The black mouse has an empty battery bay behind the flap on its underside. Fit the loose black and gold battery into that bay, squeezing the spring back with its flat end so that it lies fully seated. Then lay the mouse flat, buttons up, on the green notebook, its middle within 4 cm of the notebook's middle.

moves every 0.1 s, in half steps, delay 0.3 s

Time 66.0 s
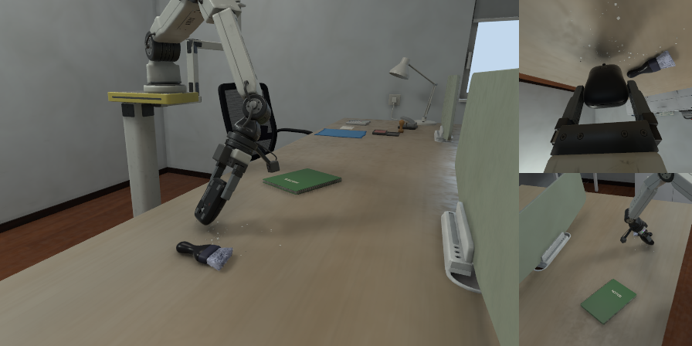C516 R477562419458587473552499415063

R500500500
hold
hold
hold
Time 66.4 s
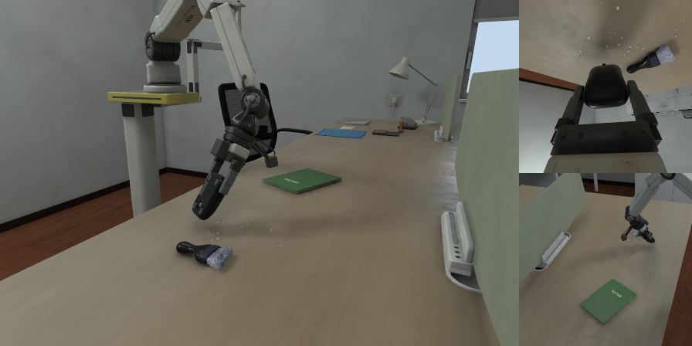C516 R476559419458587473552499415063

hold
hold
hold
hold
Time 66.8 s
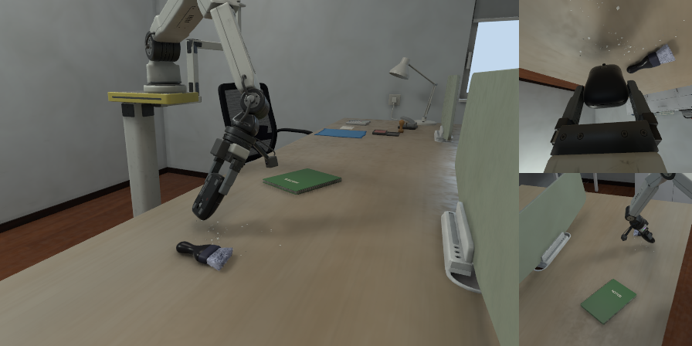C516 R476559419458587473552499415063

hold
hold
hold
hold
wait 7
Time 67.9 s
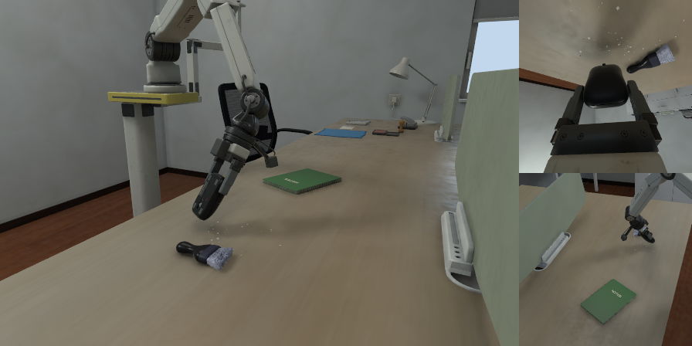C516 R476559419458587473552499415063

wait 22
R510498514504500496500
R525500531508500490500
R542500555511500482500
R552502572515500475500
R559500578517500471500
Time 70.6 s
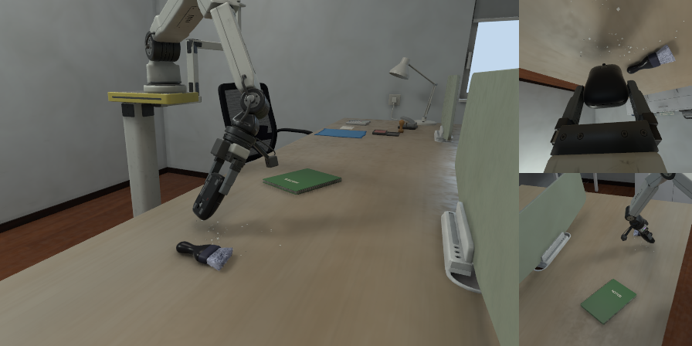C516 R477559420459587474552500415063

R559500580517500471500
R561500580517500471500
R561498580517500473500
R561498580517500473500
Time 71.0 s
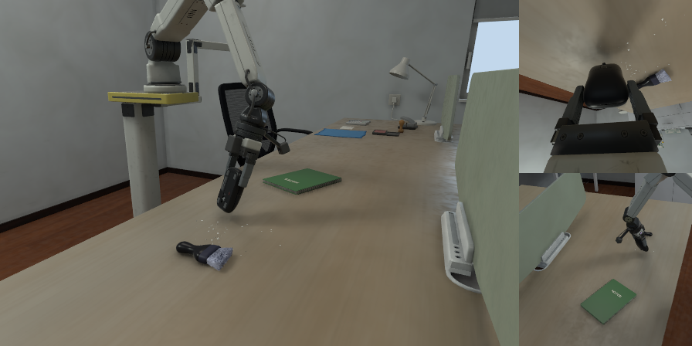C516 R487560434474595483552499415063

R559498580517502471500
R559500580517502471500
R561498580517500471500
R558496576517500473500
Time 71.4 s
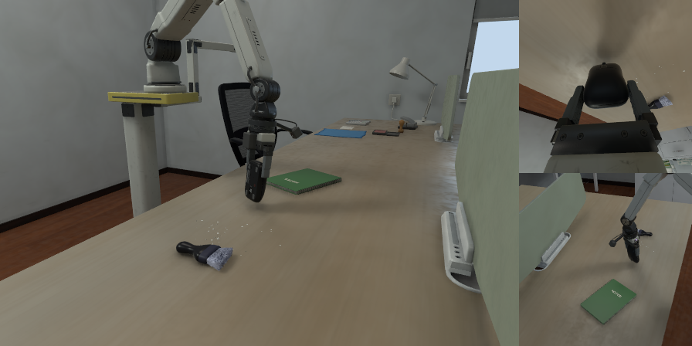C516 R500559451493600495552499415063

R554496572515500473500
R552498568515500475500
R550498566515500475500
R550496568515500475500
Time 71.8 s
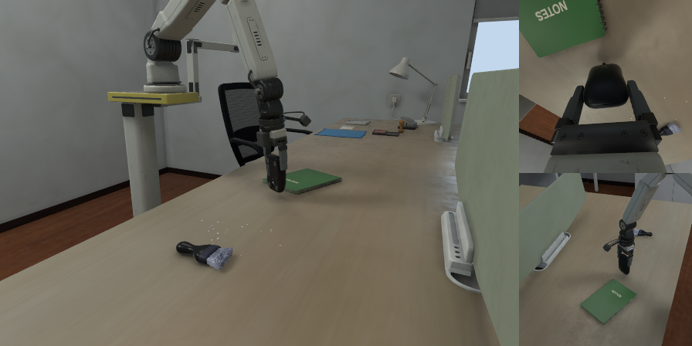C516 R513559467514599507551499414063

R550496568515500475500
R552496568515500475500
R554494574515500473500
R559494578517500471500
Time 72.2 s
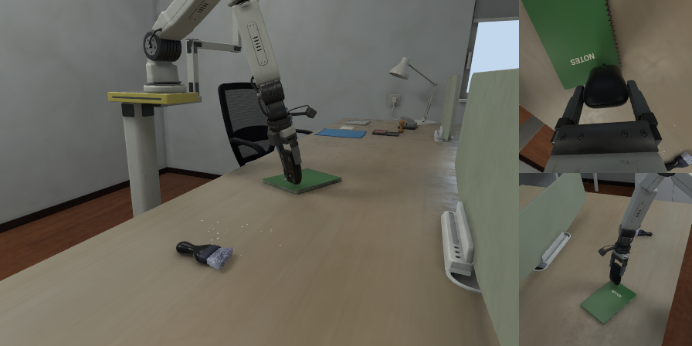C516 R523559482531594517551499414063

R559494578517502471500
R554494572517502473500
R532502547513500480500
R507508516510500486500
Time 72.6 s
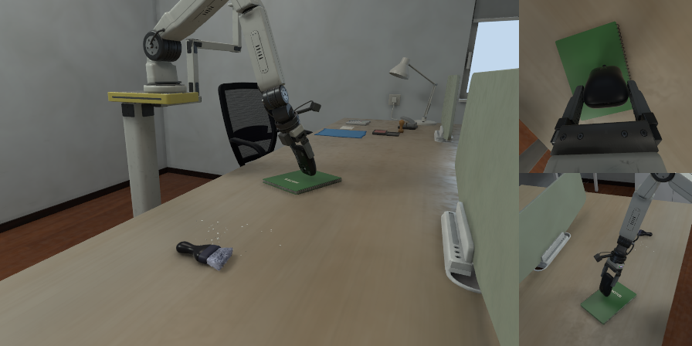C516 R535558498548584528551499414063

R486514496504500492500
R480518489502500496500
R478520487
R477520485
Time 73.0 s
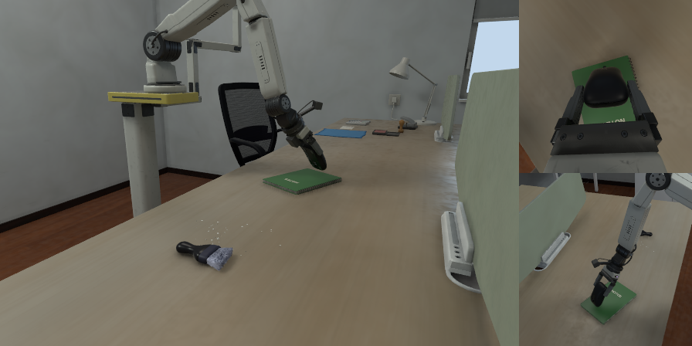C516 R542558508560572535551500414063

R478522487500500502500
R478524489498500504500
R480526487492500510500
R480528489489500516500
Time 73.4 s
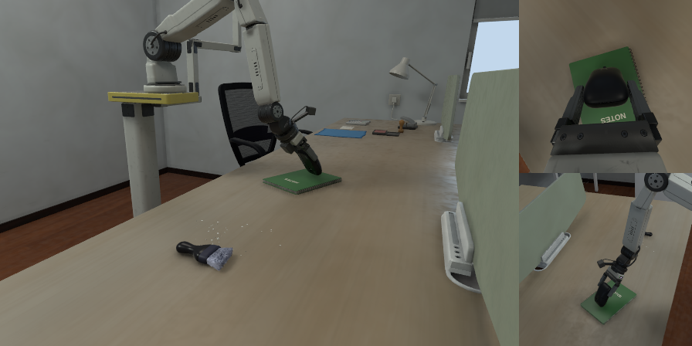C516 R538562506561571535551500414063

R482532489485500525500
R484534491483500533500
R486530492481500533500
R488526496483500531500
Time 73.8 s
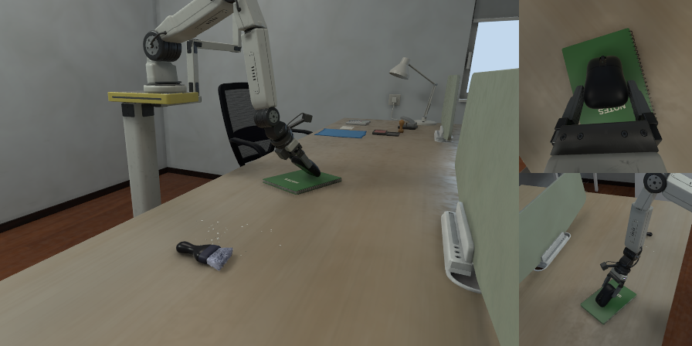C516 R533568503556576532550499414063

R492522496483500529500
R496518496485500525500
R498512496489502518500
R498508498492502512505
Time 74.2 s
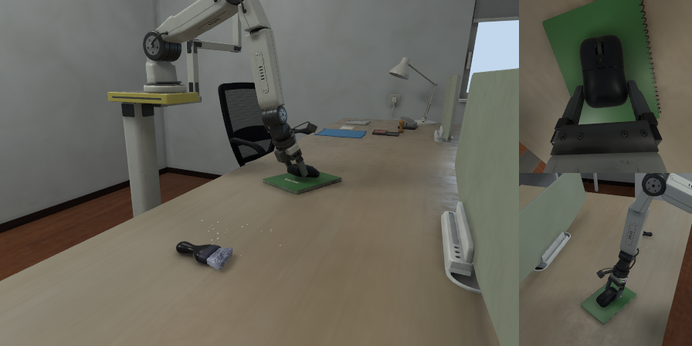C516 R530574501537590522551500414063

R500504498496500506500
hold
hold
hold
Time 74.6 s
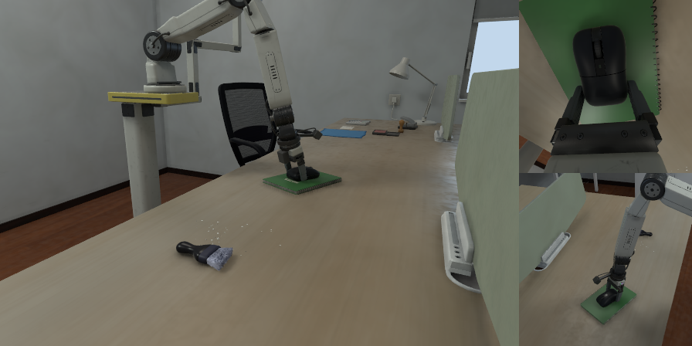C516 R529577500524596513550499414068

hold
hold
R498486502
R498468502
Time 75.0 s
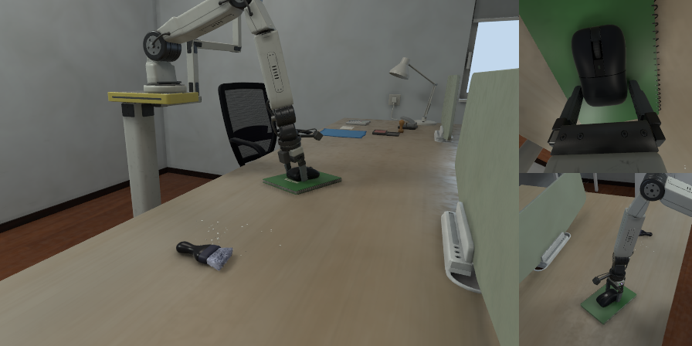C516 R529577500523597513551499414068

R496452500498500504500
R492446500496500506500
R484446503494500510500
R480448505494500512500
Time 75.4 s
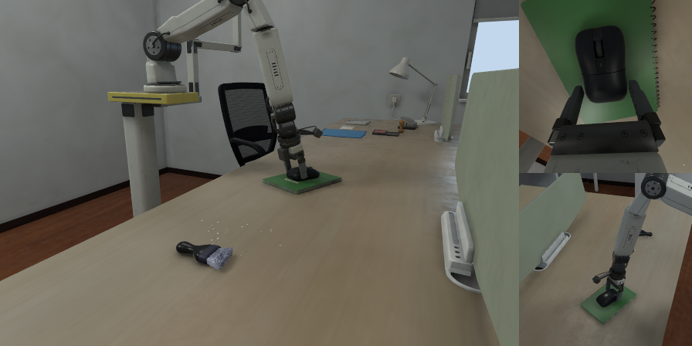C516 R529574500523597513551499414068

R478450505492502514500
R478452503492502514500
R480458503492500512500
R486472500494500508500
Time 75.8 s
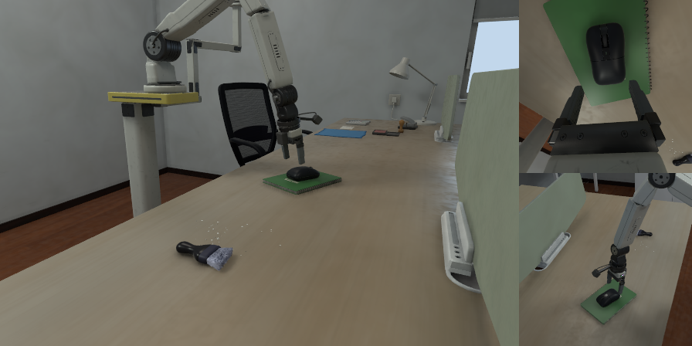C516 R526563501516598509551500414068

R494488500
hold
R500500500
hold
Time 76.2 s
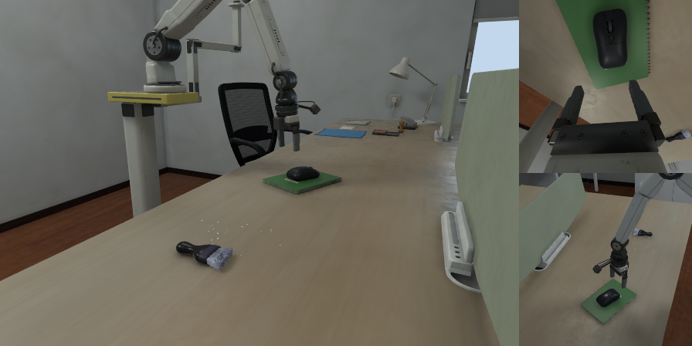C516 R522554501508600504550499414068

hold
hold
hold
hold
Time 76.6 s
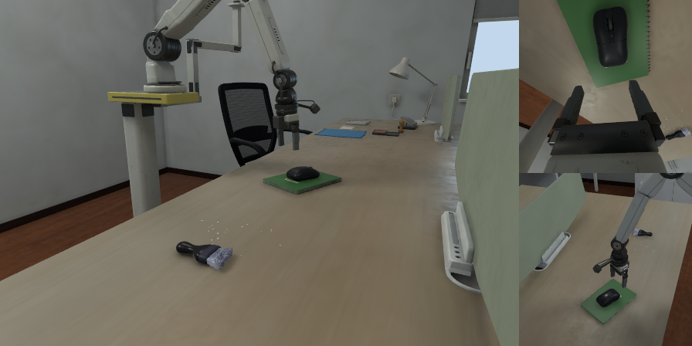C516 R522554501508600504550499414068

hold
hold
hold
hold
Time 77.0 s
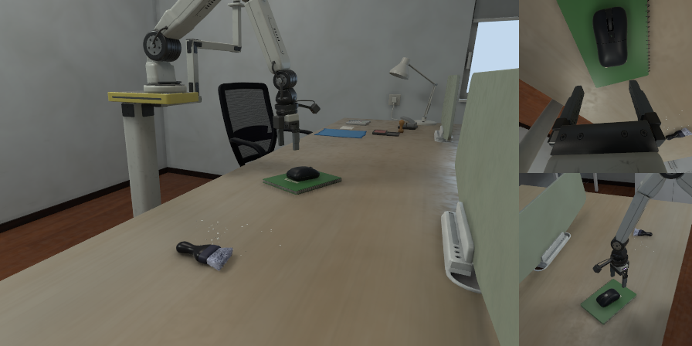C516 R522554501508600504550499414068

done
